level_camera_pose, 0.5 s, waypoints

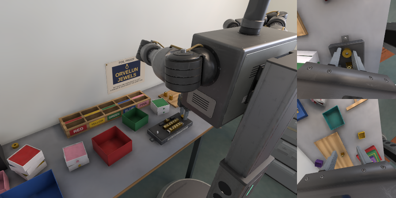R 506 511 1159, 0 100 0, 50 0 -86, 60. L 232 658 828, 0 100 0, 31 0 -95, 34. Base. Camera 703, 2 55 83, 100 -4 0
R626628540500600500550500414060 L558664457500600500531500405034 B500500500

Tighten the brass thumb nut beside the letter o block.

L558664457500600500582500443021
